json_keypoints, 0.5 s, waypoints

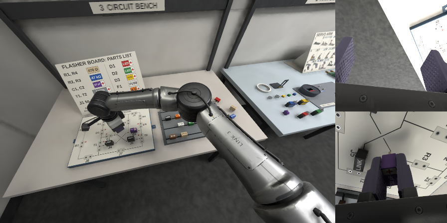R 579 70 73, 0 -1 -100, 95 30 -1, 17. L 526 452 264, 0 0 -100, 64 -77 0, 94. Base. Head -25 52. Camera 228 -32 552, 56 -26 -79, -42 -91 0
{"right": {"points": [579.5, 70.5, 193.3, 561.2, 64.0, 73.5, 596.8, 75.1, 73.2]}, "left": {"points": [525.3, 452.0, 383.6, 562.2, 408.4, 263.7, 489.1, 495.9, 263.6]}, "base": [0.0, 0.0, 0.000], "head": [-0.435, 0.906]}

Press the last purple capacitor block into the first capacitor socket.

{"right": {"points": [598.5, 141.0, 169.5, 589.3, 142.7, 49.4, 608.8, 138.3, 49.5]}, "left": {"points": [525.3, 452.1, 384.3, 561.6, 408.2, 264.3, 489.5, 496.5, 264.4]}, "base": [0.2, 0.0, 0.000]}
